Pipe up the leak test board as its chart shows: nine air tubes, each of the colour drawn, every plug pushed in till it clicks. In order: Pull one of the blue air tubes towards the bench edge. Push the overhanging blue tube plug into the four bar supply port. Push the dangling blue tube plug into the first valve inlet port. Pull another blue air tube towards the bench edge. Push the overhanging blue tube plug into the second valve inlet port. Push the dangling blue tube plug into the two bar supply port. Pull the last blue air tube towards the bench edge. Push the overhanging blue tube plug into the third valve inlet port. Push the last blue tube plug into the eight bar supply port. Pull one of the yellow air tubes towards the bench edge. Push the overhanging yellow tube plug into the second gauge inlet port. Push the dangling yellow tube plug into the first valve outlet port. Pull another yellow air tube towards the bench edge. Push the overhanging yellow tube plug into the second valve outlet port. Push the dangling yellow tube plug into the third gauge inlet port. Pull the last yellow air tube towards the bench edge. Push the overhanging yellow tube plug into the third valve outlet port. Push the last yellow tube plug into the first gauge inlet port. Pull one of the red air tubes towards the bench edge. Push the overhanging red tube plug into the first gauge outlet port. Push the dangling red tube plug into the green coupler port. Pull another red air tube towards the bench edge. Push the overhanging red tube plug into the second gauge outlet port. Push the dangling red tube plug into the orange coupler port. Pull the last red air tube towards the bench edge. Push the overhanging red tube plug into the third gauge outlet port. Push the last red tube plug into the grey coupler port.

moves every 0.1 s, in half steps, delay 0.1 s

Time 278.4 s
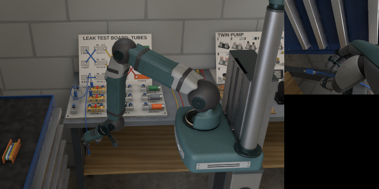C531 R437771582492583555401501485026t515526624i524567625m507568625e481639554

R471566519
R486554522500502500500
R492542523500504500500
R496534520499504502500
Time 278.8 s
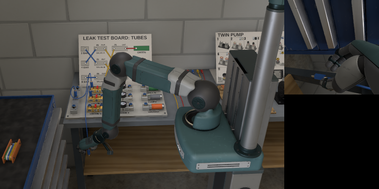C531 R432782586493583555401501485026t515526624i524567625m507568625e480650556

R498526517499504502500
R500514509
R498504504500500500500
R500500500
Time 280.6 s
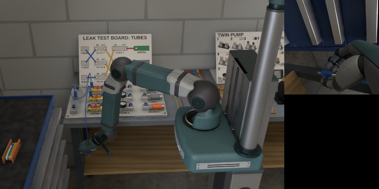C531 R432787589496583555401505485017t515531624i524563625m507563625e480654557

Rt500504500i500496500m500495500
Rt500504500i500496500m500495500
Rt500504500i500495500m500494500
Rt500499500i500495500m500499500
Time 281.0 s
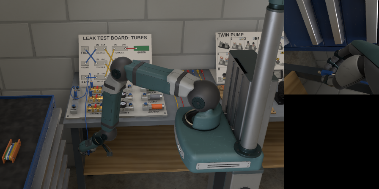C531 R432788589496583555401505485010t515534625i524559625m507559626e480654557

Ri500495500m500500499
Ri499495500
Rt500505499i499499500m500497499
Rt501510498i499498499m500494499
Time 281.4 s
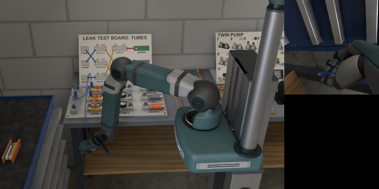C531 R432788589496583555401505485009t515532625i524554626m507558625e480654557

hold
Rt500509497i499497498m499494497
Rt500509497
Rm499494497
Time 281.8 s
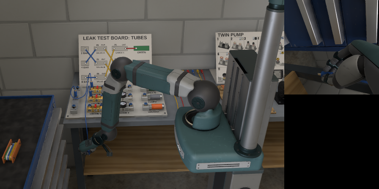C531 R432788589496583555401505485006t516535624i523554625m507557626e480654557

hold
Rt500509497
hold
R500490496t499510497m500493497
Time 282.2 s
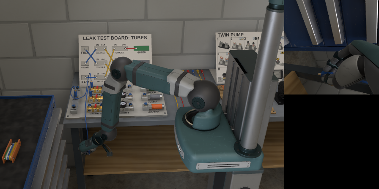C531 R432788589496583555401505485005t516535624i523554625m506557625e480654557

R502474485500498500500i500497499
R499450477500496500500
R499430472500496500500
R498414478t500511497i499497499
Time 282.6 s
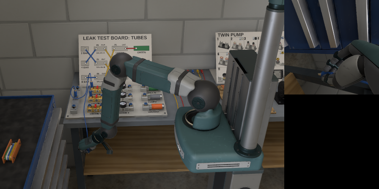C531 R432781585494583555402505483005t516535624i524554624m507557625e480649556

R498404487498498499500t500513496m499492496
R496398495498500499500
R495394502
R495390504497502501500t499512496
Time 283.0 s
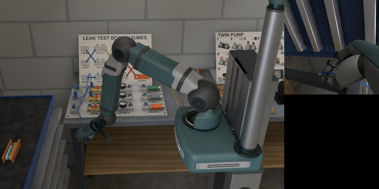C531 R432761583494584554402504482005t516536624i523554625m506557625e483631552

R495388504
R495388504497502501500
R494390506
R492392514499504502500
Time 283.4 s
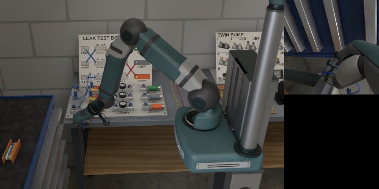C531 R431738583494584553402504483005t515536624i523554625m506557625e492612548

R491392525497506501500
R488400539497508501500
R482410557497510501500
R479426575499512502500
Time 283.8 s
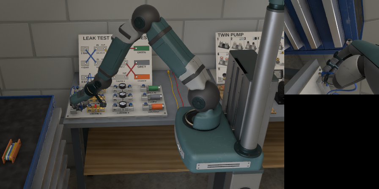C531 R428717589495585553401503487005t515536624i523554625m506557625e503598544

R477444592499514502500
R475464603500516500500
R473480606500516500500
R474490609500514500500
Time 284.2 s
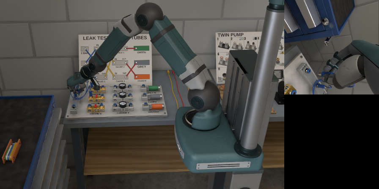C531 R423706607500586552400502497005t515536624i523554625m506557625e506598548

R474494609499514502500
R476496610499514502500
R475496607501512503500
R475496607501512503500
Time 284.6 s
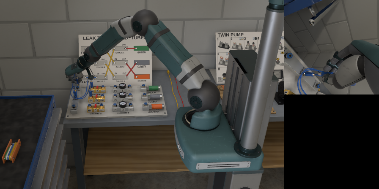C531 R418705629505586550400502507005t515536624i523554625m506557625e502607557

R474496609501512503500
R475498603499510502500
R478504593502508501500
R482512577502506501500
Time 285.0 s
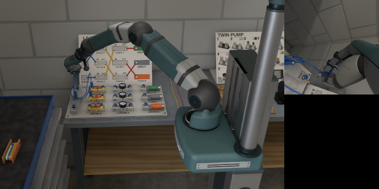C531 R413705651509587549401501515005t515536624i523554625m506557625e498621567

R484522562501506503500t498512496i500498499m499491495
R489536544
R492548530502502501500
R498556517
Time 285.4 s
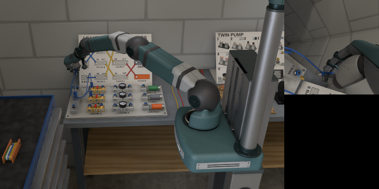C531 R411710662510587549402501519004t515536624i524553624m506557625e496639574

R499558506
R499556502
R498550499
R498538499
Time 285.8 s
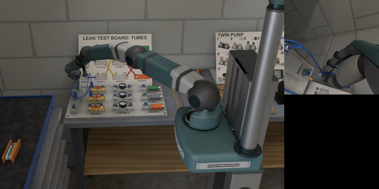C531 R410722664510586549402501519004t515536624i524553624m505557625e495650576

hold
R500504500
hold
hold
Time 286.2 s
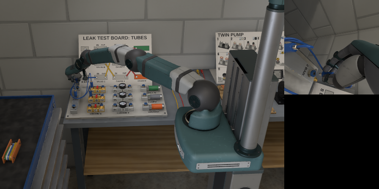C531 R410725664510586549402500519004t515536624i524553624m505557625e494654576

R501508498495500497500
R501518494492500493500
R501520494494500494500
R501512498
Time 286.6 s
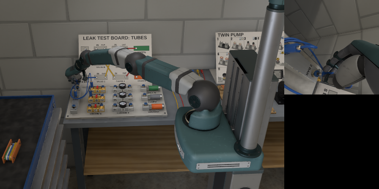C531 R410728663513588546402504519004t515536624i524553624m505557625e494659576

R500504504
R499504506
R497504505
R498502504t498512496i500500501m500490496e502542501
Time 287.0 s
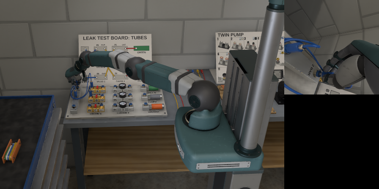C531 R410729664513588546402504519004t515536624i524553624m505557625e494664576

R501504503e500532500
R501506503e501510498
R501508498i499499499e498484504
R500510496e497478501
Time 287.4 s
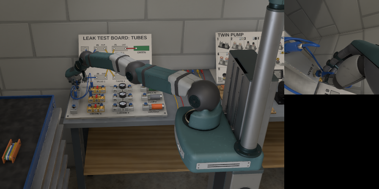C531 R410729664513588546402504519005t514536624i524554625m506557626e494668576

R500510496
hold
hold
hold
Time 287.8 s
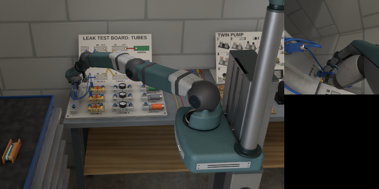C531 R410730663512588547402504519005t513536624i523554625m506557626e494664576

R501506498
Re499496502
Re497498501
Re499500502
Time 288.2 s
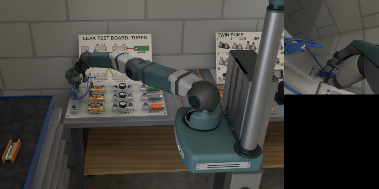C531 R410730663513588546402504519005t514536624i523554624m506557626e494664576

Re499500502
Re499500502
Re499500502
Rt501512496m500489494e499500502
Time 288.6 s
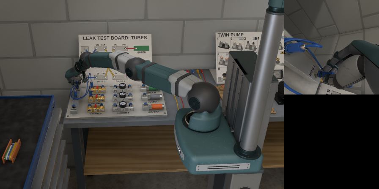C531 R410730663513588546402504519005t514536624i523554625m506557626e494664576

Re499502502
hold
hold
R500502500e499502502
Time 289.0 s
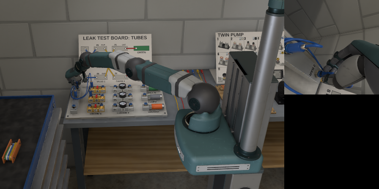C531 R410730663513588546402504519005t515535624i523554624m507556625e494664576

Re499502502
hold
hold
hold
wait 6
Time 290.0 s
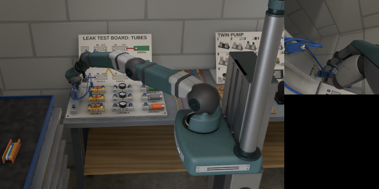C531 R410730663513588546402504519005t515535624i523554624m507556625e494664576

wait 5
R500500500t500518493i500496499m499488494
R500502500t501527488i499492497m498484491
R500504500t501526489
R500508500t500520492i499496499m498486493
R500512500t501523491m498484492
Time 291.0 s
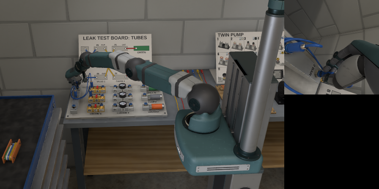C531 R410730663513588546402504519003t515536624i524552624m507557625e494664576

R500516500t501526489i498495498m498483491
R502520501t501527488i498494497
R503524499t502527488m497483490
R502524501m502482490
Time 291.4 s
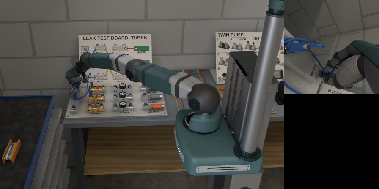C531 R410731663512588547402504519002t513537623i523551624m502557625e494666576

R502528501
R502530501
R502528501t505525489i498491496m502485493
hold
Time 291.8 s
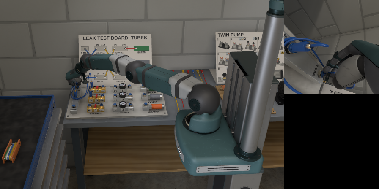C531 R410732663512588547402504519001t514538623i523552624m503557625e494667576

hold
hold
R498504504500500500500
hold
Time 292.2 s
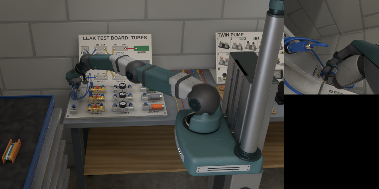C531 R410732663512588547402503519002t516538623i523551624m507558626e494667576

hold
R499506502
hold
R499502502
hold
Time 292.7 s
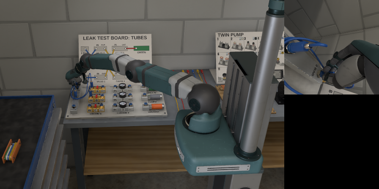C531 R410732664512588547402503519002t516538623i523551624m507558626e494666576

hold
hold
R500500500
hold
